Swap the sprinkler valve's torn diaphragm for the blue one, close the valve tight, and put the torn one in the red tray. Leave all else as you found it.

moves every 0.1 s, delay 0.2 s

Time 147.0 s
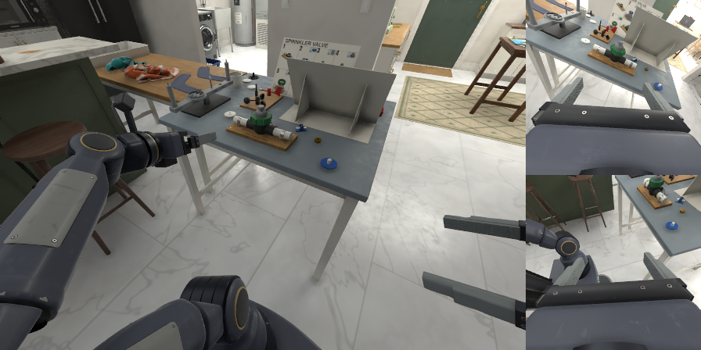C543 R563567283438553558569501572110e571540176 L459571360537536586593476471110e454547233 E540543

hold
R500498500 L500498500
R500492500e500492500 L500492500e500492500
R500484500e500483500 L500484500e500483500
R500477500e500478500 L500477500e500478500
R500473500e500478500 L500474500e502478500
R500474500e500479500 L500474500e502478500
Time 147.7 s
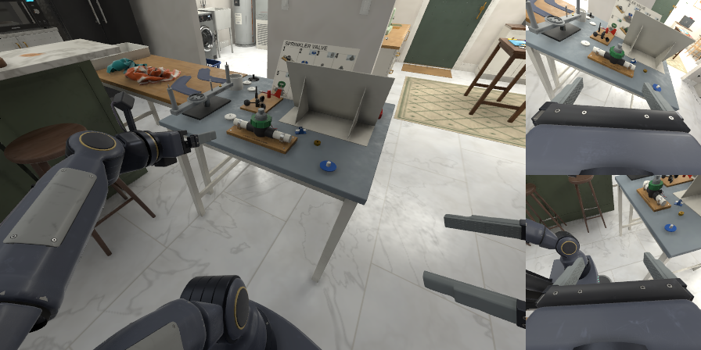C543 R563567283438553558569501572110e571540176 L459570360537536586593476471110e454547233 E540543

R500477500e500478500 L500476500e501478500
R500479500e500479500 L500479500e500479500
R500480500e500479500 L500480500e499479500
R500479500e500479500 L500479500e500479500
R500479500e500479500 L500479500e500479500
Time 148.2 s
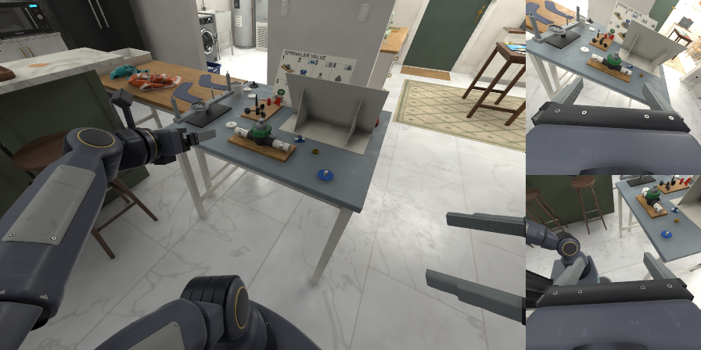C543 R563565283438553558569501572110e571541176 L459569360537536586593476471110e455548234 E540543

R500480500e500479500 L500480500e499479500
R500484500e500478500 L500484500e497480500
R500491500e500485500 L500491500e497486499
hold
hold
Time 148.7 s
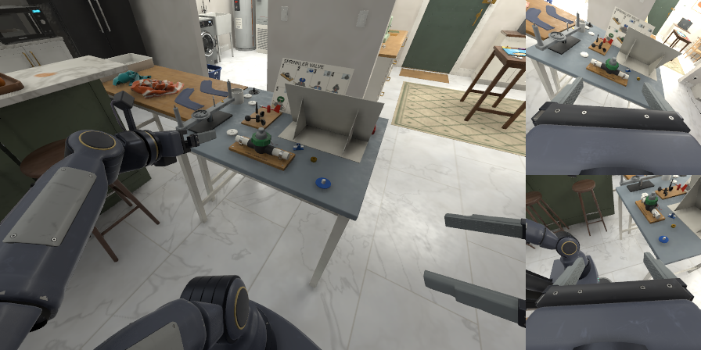C543 R563567283438553558569501572110e571541176 L459570360537536586593476471110e455548234 E540543

hold
hold
hold
B502502502
B508509508
B515518515
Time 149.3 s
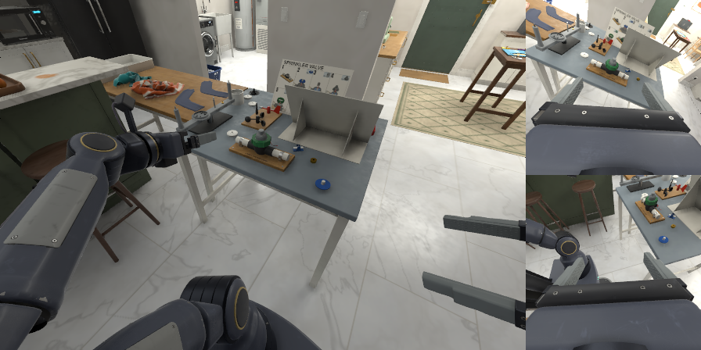C543 R563567283438553558569501572110e571540176 L459571360537536586593476471110e454547233 E540543

B523527523
B529534529
B534541535
B537547539
B540550542
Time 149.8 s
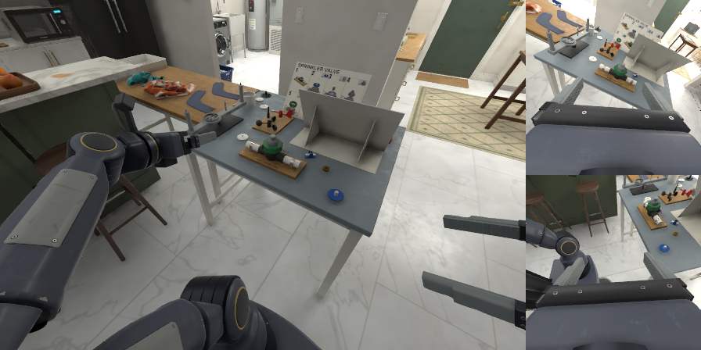C543 R563567283438553558569501572110e571540177 L459570360537536586593476471110e454547234 E540543

B542552544
B542552544
B542552544
B539548541
B535543536
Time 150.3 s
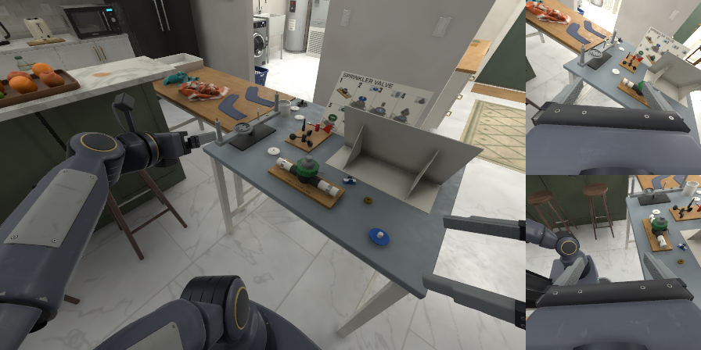C543 R563567283438553558569501572110e571540181 L459570360537536586593476471110e453547236 E540543

B531537532
B524529525
B518521518
B510512510
hold
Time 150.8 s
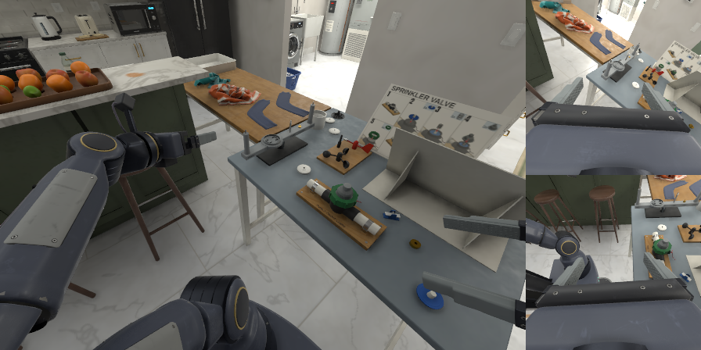C544 R563567283438554558569501572110e571540176 L459571360537537586593476471110e454547233 E540543

hold
hold
hold
hold
E494500
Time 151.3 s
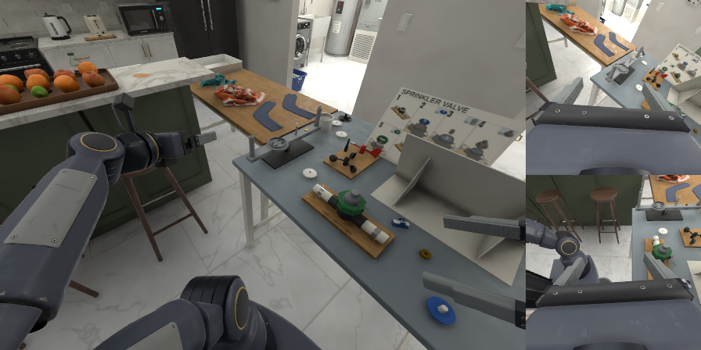C543 R563567283438553558569501572110e571540177 L459571360537536586593476471110e454547234 E540543

E472501
E440503
E406505
E382507
E373507
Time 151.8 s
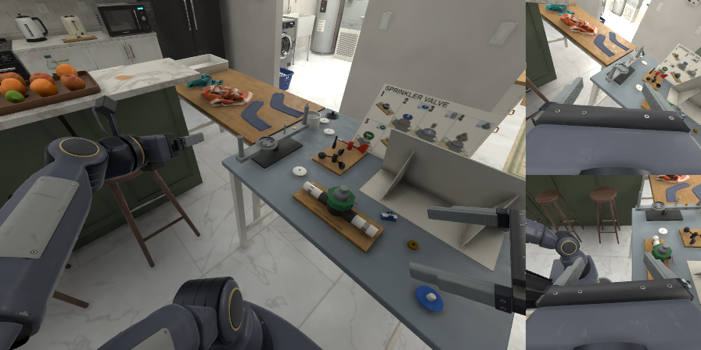C544 R558567288433553552562501579110e575540183 L447570355528536589595476480110e454547229 E535544

E380506
E406505
E442503
hold
hold
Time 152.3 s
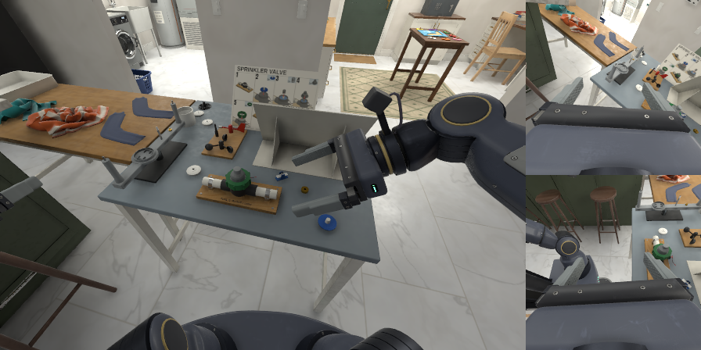C546 R512566310416553504506501600110e587539234 L383570301472536589589476538110e461546201 E500545

hold
hold
hold
hold
L504502503496503506500
L509504506491507514500
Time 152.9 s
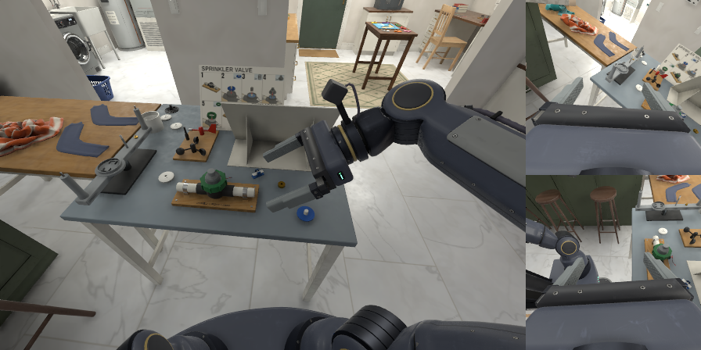C546 R504566310416553496496501600110e586539242 L377570289464536586585476546110e464546198 E494546

L516507510484512523500
L521509513479516530500
L525512516476521536500
L526513517475524538500
L527513517474526538500
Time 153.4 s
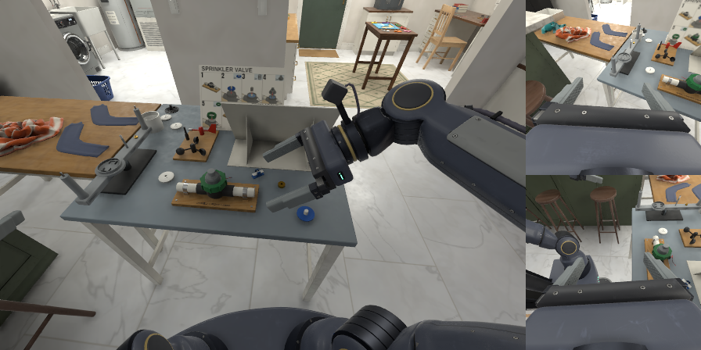C546 R504566310416553496496501600110e586539242 L384573294465545582594520529110e465547197 E494546

L527512517474527537500
L527512517475529535500e485499497
L527513518475531535500e481498498
L526513518476531534500e479496502
L527513518476533533500
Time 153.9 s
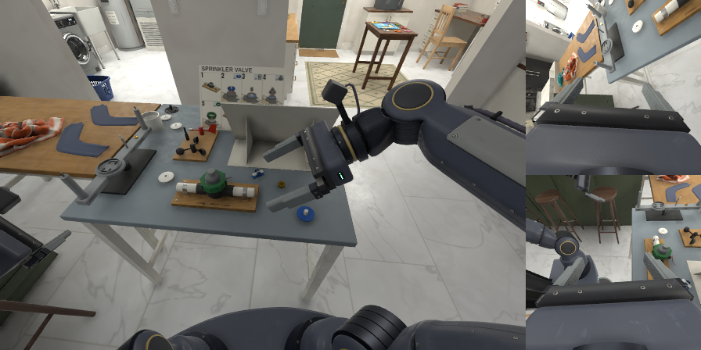C546 R504566310416553496496501600110e586539242 L398580303469559575555575464110e462548195 E494546

L526512518476535532500
L525512518477536530500
L525513519477537530500
L524513520478538528500
L524512520478540527500
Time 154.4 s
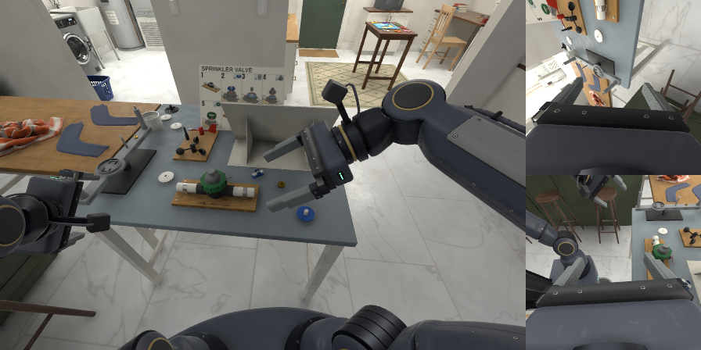C546 R504566310415553496496501600110e586539242 L411586312473571565480562424110e448544198 E494546

L523512520479541526500
L523512520480542525500
L523512521480543524500
L522512522481544522500
L522512522481545520500
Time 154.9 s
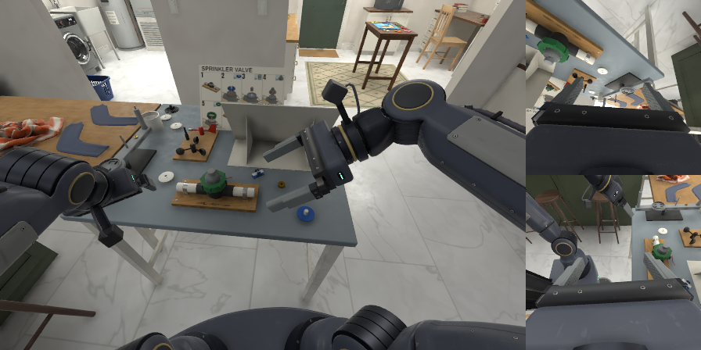C546 R504566310415553496496501600110e586539242 L425594323478583552408501460110e431538213 E494546

L521512522482546519500
L520512522483546518500
L520512523484548517500
L521511523484549515500
L519511523485548513500
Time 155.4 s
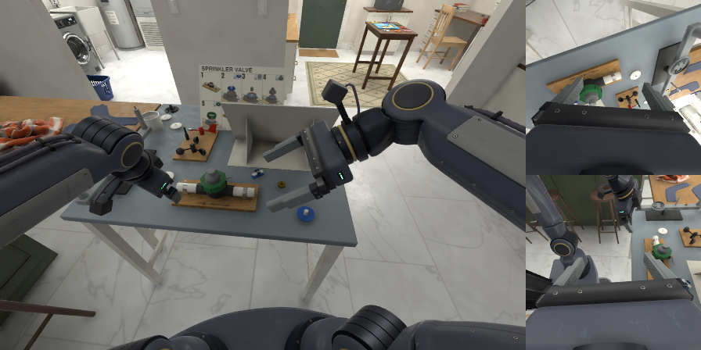C546 R504566310416553496496501600110e586539242 L436600335484591537418467546110e422535237 E494546

L519511524485549512500
L518511524486550510500
L518511524487551508500
L518511524488552507500
L518511525489551506500e497520547
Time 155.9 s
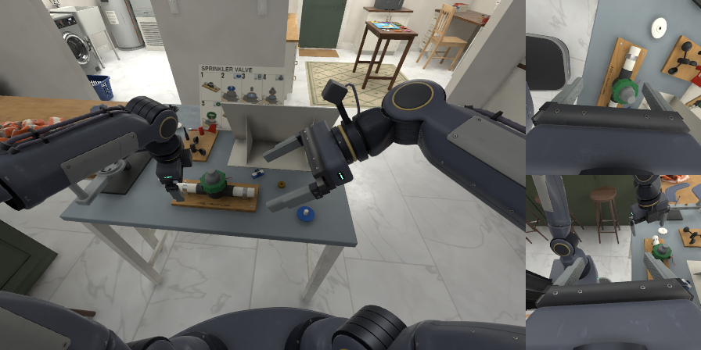C546 R504566310416553496496501600110e586539242 L446606348491597522495477597110e419537262 E494546

L518511525489552504500
L517511525489552502500
L516509522491548500500
L515509520493544499500
L511506515495533499500
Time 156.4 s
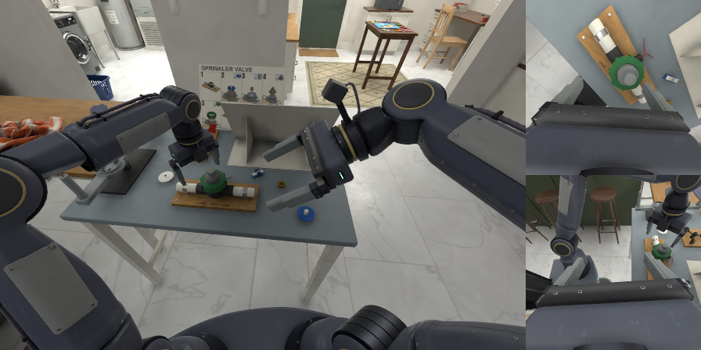C546 R504566310416553496496501600110e586539241 L455612360496600508572497570110e419548287 E494546

L507504510497522499500
L504501504499511499500
hold
hold
hold
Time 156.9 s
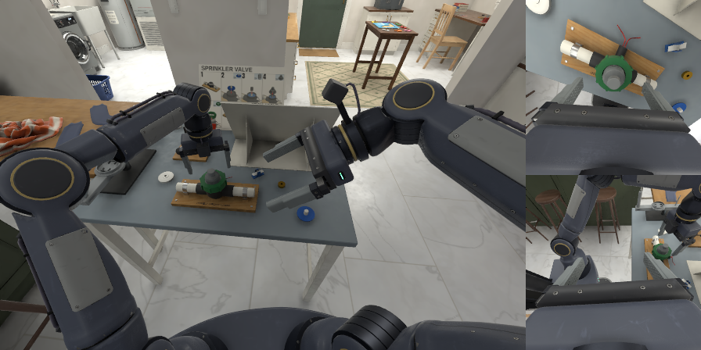C546 R504566310416553496496501600110e586539241 L460615367500600500597500523110e422556299 E494546

hold
hold
hold
L499499498
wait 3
L500506499500499500500
L501513498500497500500
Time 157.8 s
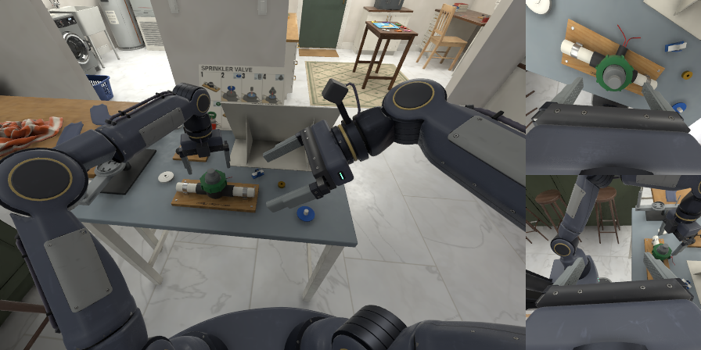C546 R504566310416553496496501600110e586539241 L460615367500600500597500523110e421556299 E494546

L501522498500495500500
L501526498500494500500
L500526498
L500521499
L499516499
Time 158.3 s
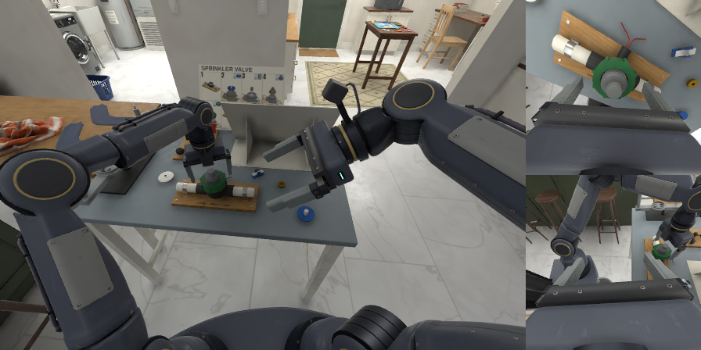C546 R504566310416553496496501600110e586539241 L460623367500600500596500530110e420557300 E494546

L499511499501500500460
L500505499
L500501499500500500500
hold
hold
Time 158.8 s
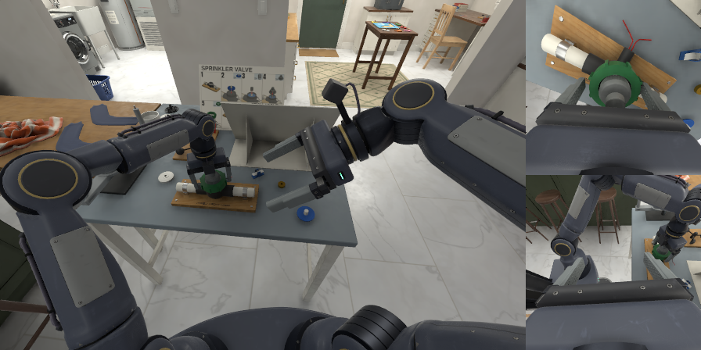C546 R504566310416553496496501600110e586539241 L460631367500600500595500530094e419559301 E494546

hold
L498499499500498501500
L498499499500488501500
L498499499500476501500
L498499499500462501500
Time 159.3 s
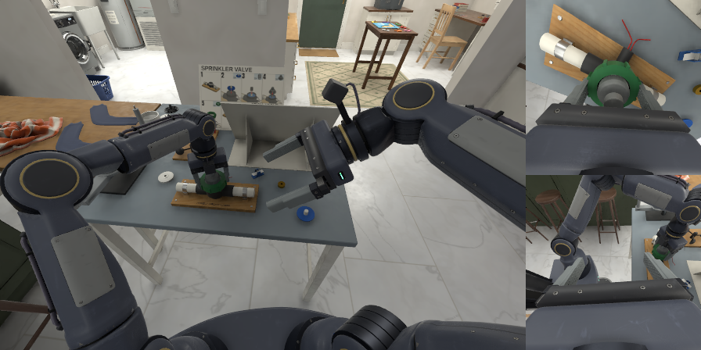C546 R504566310415553496496501600110e586539241 L460631367500600500594500533083e420559301 E494546

L498499499500451501500
L498499499500445501500
L498499498500444501500e507494498
L498499498499444500500
L497498498499444500500
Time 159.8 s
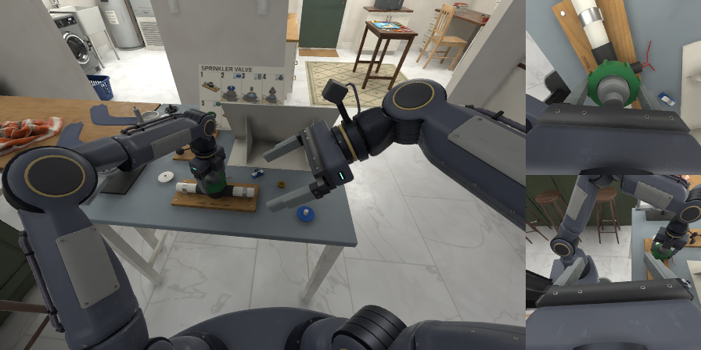C546 R504566310415553496496501600110e586539241 L461631367500600500543500590083e423556300 E494546

L497498498499443500500
L497498497499443500500
L497498497499443500500
L498498497499444500500
L498498497499442500500
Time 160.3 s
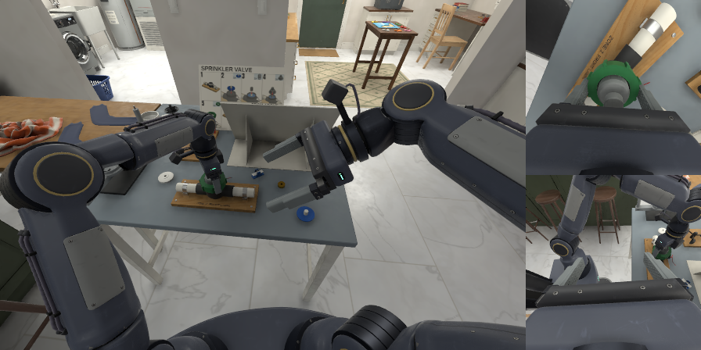C546 R504566310415553496496501600110e586539241 L460631367500600501454500589083e428552298 E494546

L498498497499443500500
L498498496499444500500
L498498496499444499500
L499498496499444499500
L499498496499442499500
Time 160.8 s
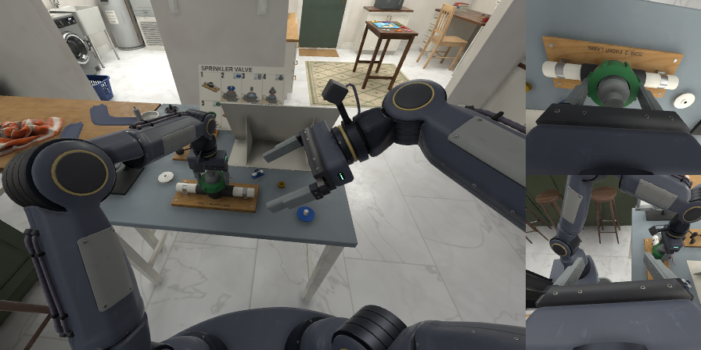C546 R504566310415553496496501600110e586539241 L460631367500600501400499507083e434549296 E494546

L499497496499442499500
L499497496500443499500
L500497497500443499500
L500497497500443499500
L500497497500443499500
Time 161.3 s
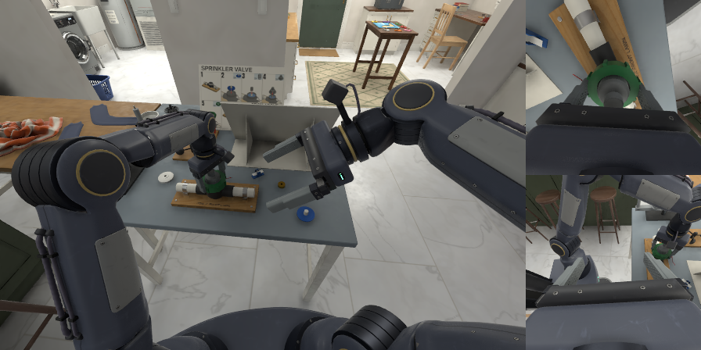C546 R504566310415553496496501600110e586539241 L460631367499600500450500413083e441547295 E494546

L500497497500443500500e510498498
L500497498500445500500
L500497498500447500500
L500497498500457500500
L500497498500469500500
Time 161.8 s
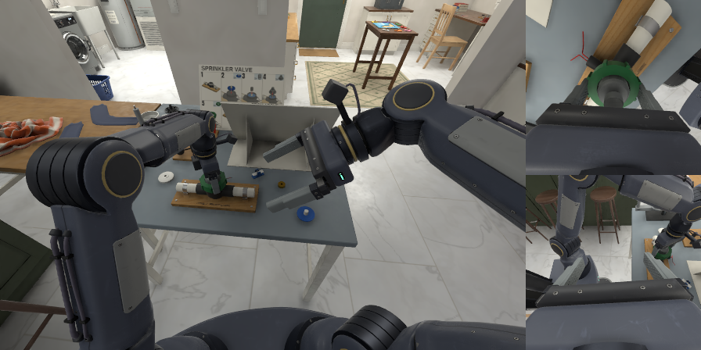C546 R504566310416553496496501600110e586539241 L460631367500600500539500408083e448546294 E494546

L499497498500484500500
L499497498500494500500
hold
hold
L499497499500500500522
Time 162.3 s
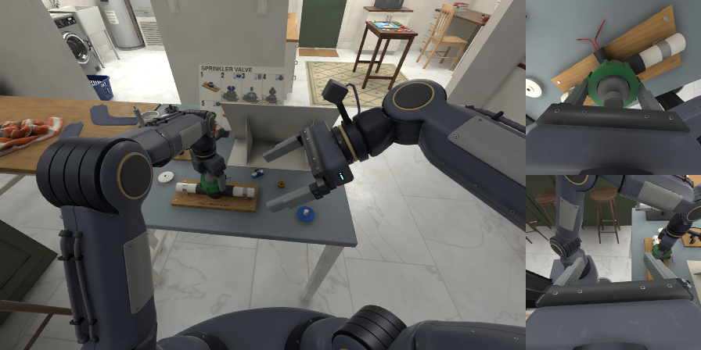C546 R504566310415553496496501600110e586539241 L460631367500600500577500436083e451545293 E494546

hold
hold
hold
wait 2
L500500499500502500500
L500500499500512500500
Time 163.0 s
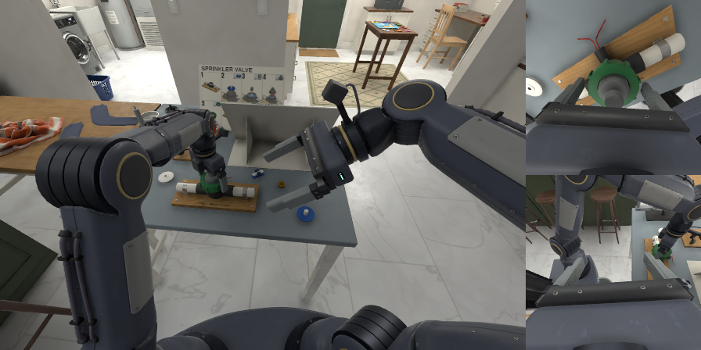C546 R504566310415553496496501600110e586539241 L460630367500600500577500436105e451545294 E494546

L500500499500526500500
L500499499500540500500
L500499499501551500500
L499499499500556500500
L500500499500558500500
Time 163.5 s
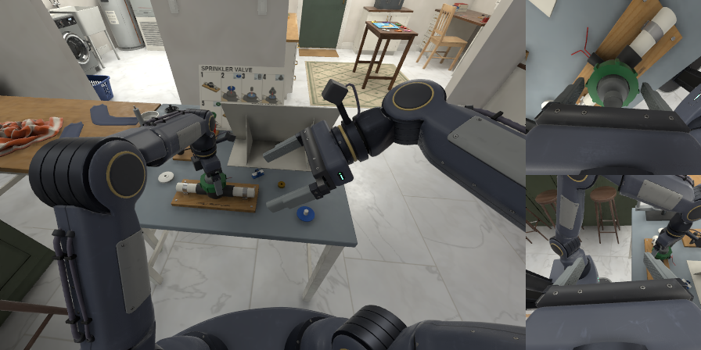C546 R504566310415553496496501600110e586539241 L460630367500600500541500409105e449546294 E494546

L500500499500559499500
L500500499500559499500
L500499499500559500500
L500499499500558500500
L499500499500558500500
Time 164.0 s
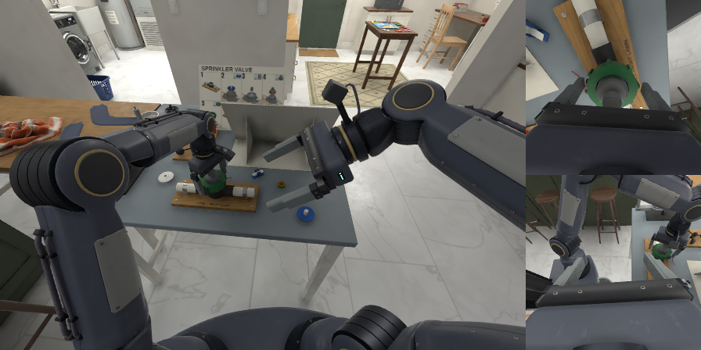C546 R504566310415553496496501600110e586539241 L460631367500600500440500420105e441547295 E494546

L499500499500559500500
L500500499500559500500
L500499499500557500500
L500500499500558500500
L500500499500558500500
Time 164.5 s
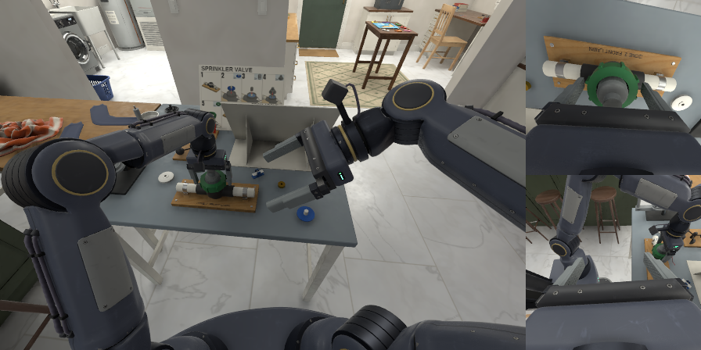C546 R504566310415553496496501600110e586539241 L460631367500600500401500516105e435549296 E494546

L500500499500558500500e485508504
L500499499500558500500
L500500499500558500500
L500500499500560500500
L500500499500558500500
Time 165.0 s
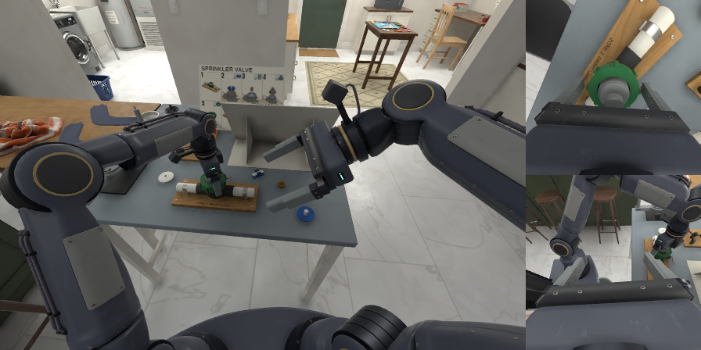C546 R504566310415553496496501600110e586539241 L460631367500600500466500594105e428553298 E494546

L500499499500554500500
L500499499500546500500
L500500499500533499465
L500500499500517499500
L499499499500506500500
